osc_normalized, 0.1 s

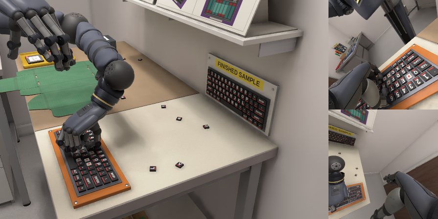R 516 35 313, 0 0 -100, 100 0 0, 96, tips 15 -12 123, 21 106 124, 4 106 125, -13 107 122, -28 104 102. L 481 154 17, 2 -11 -99, 68 73 -7, 15, tips 17 -26 106, 17 -68 108, 7 -43 74, -10 -40 65, -21 -39 59. Base. Camera 891 -382 485, -29 83 -47, 95 32 0

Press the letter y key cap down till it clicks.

[0.000, 0.000, 0.000, 0.000, 0.000, 0.000, -1.00, 0.000, 0.000, 0.000, 0.000, 0.000, 0.000, 0.000, 0.000, 0.000, 0.000, 0.000, 0.000, 0.000, 0.000, 0.000, 0.002, -0.001, -0.025, 0.000, 0.000, 0.000, 0.67, 0.000, 0.000, 0.000, 0.000, 0.000, 0.000, 0.000, 0.000, 0.000, 0.000, 0.000, 0.000, 0.000, 0.000, 0.000, 0.000, 0.000, 0.000]
